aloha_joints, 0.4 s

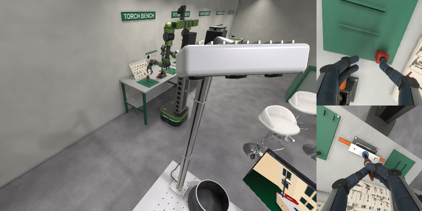R joints -24 -1 121 -34 -109 -113, 425 -108 1096, -5 13 -99, -55 83 13, 0, tips 0 -9 144, 12 1 143, -12 12 146. L joints -11 -2 90 -15 -50 -156, 508 163 913, -1 -1 -100, 99 14 -1, 47, tips 0 32 146, 12 -32 146, -12 -31 146. Torso joints 824. Base. Camera -1061 1830 1866, 51 -63 -59, -77 -64 1
[-0.185, -0.038, 1.564, -0.263, -0.874, -2.717, 0.37, 0.000, 0.032, 0.146, 0.012, -0.032, 0.146, -0.012, -0.031, 0.146, -0.424, -0.024, 2.113, -0.586, -1.900, -1.967, 0.00, 0.000, -0.009, 0.144, 0.012, 0.001, 0.143, -0.012, 0.012, 0.146, 0.824, 0.000, 0.000, 0.000]

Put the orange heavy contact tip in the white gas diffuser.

[-0.184, -0.038, 1.564, -0.262, -0.875, -2.717, 0.37, 0.000, 0.032, 0.145, 0.012, -0.031, 0.146, -0.012, -0.031, 0.146, -0.427, -0.019, 2.106, -0.599, -1.918, -1.942, 0.13, 0.000, -0.020, 0.146, 0.012, 0.016, 0.145, -0.012, 0.022, 0.146, 0.824, 0.000, 0.000, 0.000]
